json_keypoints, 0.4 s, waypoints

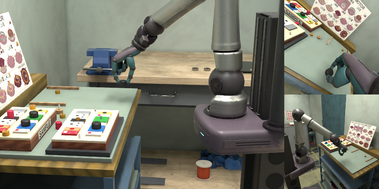R 379 -256 105, 0 0 -100, 98 -21 0, 11, tips 15 29 124, 15 65 125, 6 44 64, -10 41 57, -22 41 52. Base. Camera 509 1387 547, -12 -95 -29, -99 12 0
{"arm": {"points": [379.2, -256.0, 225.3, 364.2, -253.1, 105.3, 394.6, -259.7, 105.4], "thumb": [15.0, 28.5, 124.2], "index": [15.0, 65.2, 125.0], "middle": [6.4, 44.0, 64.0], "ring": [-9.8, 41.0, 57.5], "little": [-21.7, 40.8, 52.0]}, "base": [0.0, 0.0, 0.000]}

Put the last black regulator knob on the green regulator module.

{"arm": {"points": [414.1, -142.4, 230.5, 404.3, -140.5, 110.5, 423.8, -144.8, 110.5], "thumb": [16.0, 42.6, 119.9], "index": [17.2, 51.9, 121.0], "middle": [6.4, 45.0, 63.1], "ring": [-10.3, 43.0, 55.8], "little": [-21.2, 40.5, 52.3]}, "base": [0.1, 0.4, 0.000]}
